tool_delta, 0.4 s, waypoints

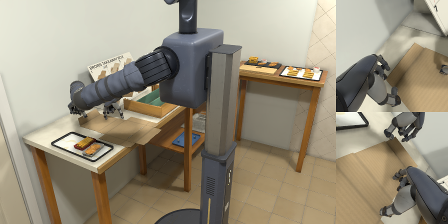R -321 709 1439, 14 99 -3, -97 14 18, 57, tips 15 -2 124, 15 97 125, 6 43 74, -10 40 66, -22 39 59. L -487 689 1403, 14 99 -4, 62 -12 -78, 30, tips 16 -16 107, 16 -78 108, 6 -44 74, -10 -41 66, -21 -39 60. Base. Camera 1591, -1 43 90, 100 2 0

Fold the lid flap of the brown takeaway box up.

R500495498504500500504t500500500i501508498m500499500r500500500l500500500 L498495505501500495495t501495500i501505500m500500499r500500500l500500500 B500500500
